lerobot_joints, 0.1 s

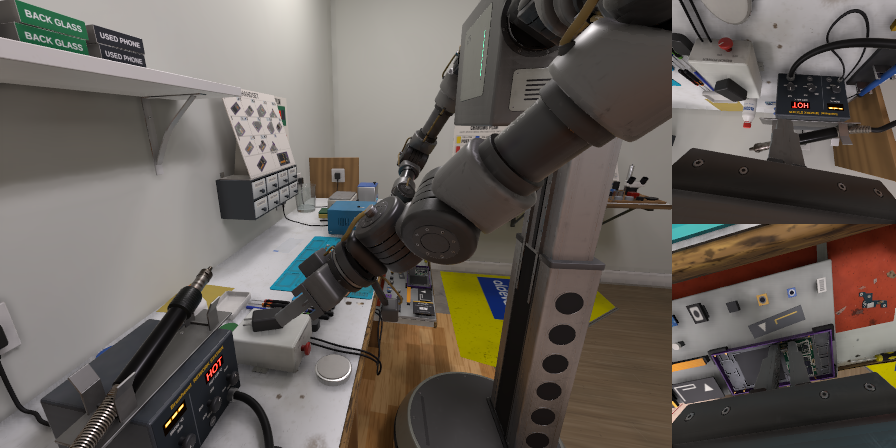R joints 28 30 -92 96 -51 -55 -39, 232 -179 31, 0 -1 -100, -7 -100 1, 13. L joints 34 76 -86 110 13 -30 69, 474 462 259, 75 -6 -66, 19 97 13, 0. Torso joints 914. Base. Camera 329 843 528, 16 -94 -30, -99 -16 -3
{"right_j1.pos": 27.6, "right_j2.pos": 29.6, "right_j3.pos": -92.1, "right_j4.pos": 95.8, "right_j5.pos": -50.6, "right_j6.pos": -54.5, "right_j7.pos": -39.3, "right_grip.pos": 12, "left_j1.pos": 33.8, "left_j2.pos": 76.1, "left_j3.pos": -86.5, "left_j4.pos": 110.3, "left_j5.pos": 12.8, "left_j6.pos": -30.1, "left_j7.pos": 69.2, "left_grip.pos": 0, "t1.pos": 914.4, "forward.pos": 0.0, "left.pos": 0.0, "turn_left.pos": 0.0}

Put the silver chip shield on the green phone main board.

{"right_j1.pos": 27.7, "right_j2.pos": 29.6, "right_j3.pos": -91.9, "right_j4.pos": 96.0, "right_j5.pos": -51.0, "right_j6.pos": -54.6, "right_j7.pos": -39.0, "right_grip.pos": 21, "left_j1.pos": 33.8, "left_j2.pos": 76.1, "left_j3.pos": -86.5, "left_j4.pos": 110.3, "left_j5.pos": 12.8, "left_j6.pos": -30.1, "left_j7.pos": 69.2, "left_grip.pos": 0, "t1.pos": 914.4, "forward.pos": 0.1, "left.pos": 0.0, "turn_left.pos": 0.0}
